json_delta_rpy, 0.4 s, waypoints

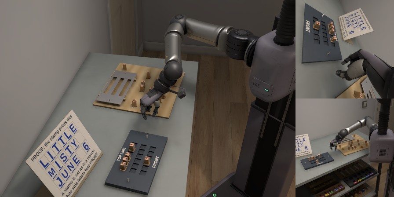R 436 -263 75, 1 0 -100, 96 -29 1, 11, tips 13 23 104, 13 56 106, 5 36 62, -8 34 55. Base. Camera 1098 513 935, -51 -61 -61, -77 64 0

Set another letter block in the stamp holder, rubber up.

{"arm": {"position": {"x": -34.5, "y": -5.7, "z": -0.5}, "rotation": {"roll": 0.4, "pitch": 0.3, "yaw": 5.0}, "thumb": {"thumb_x": -0.4, "thumb_y": -0.4, "thumb_z": 0.0}, "index": {"index_x": 0.0, "index_y": -0.2, "index_z": 0.0}, "middle": {"middle_x": 0.0, "middle_y": 0.1, "middle_z": -0.4}, "ring": {"ring_x": 0.0, "ring_y": -0.6, "ring_z": -0.5}}}
